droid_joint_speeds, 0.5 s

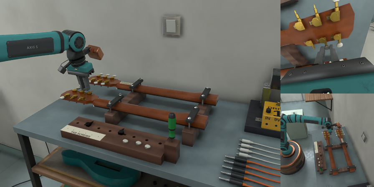R joints 14 13 85 2 73 -11, 805 -179 100, 17 -1 -99, 6 100 0, 18. Base. Camera -71 -845 555, 83 37 -42, 39 -92 -4

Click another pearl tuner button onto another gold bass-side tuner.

[0.00, -0.01, 0.02, 0.00, -0.02, 0.00, 0.70, 0.000, 0.000, 0.000]
